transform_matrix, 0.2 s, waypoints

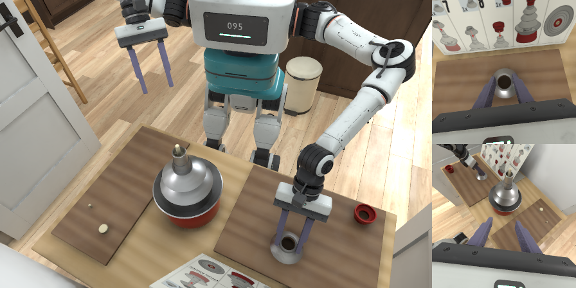R 414 -158 1092, 47 33 -82, 57 -82 0, 62. L 661 270 828, 47 -6 -88, -12 -99 0, 45. Base. Camera 945 195 1587, -58 -22 -78, -28 96 -6
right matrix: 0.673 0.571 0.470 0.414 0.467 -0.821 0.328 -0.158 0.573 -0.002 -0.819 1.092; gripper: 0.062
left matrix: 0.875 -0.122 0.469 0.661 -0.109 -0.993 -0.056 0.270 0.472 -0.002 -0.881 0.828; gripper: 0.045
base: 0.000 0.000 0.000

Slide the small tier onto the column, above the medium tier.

left matrix: 0.876 -0.121 0.467 0.661 -0.107 -0.993 -0.057 0.269 0.470 0.000 -0.883 0.847; gripper: 0.035
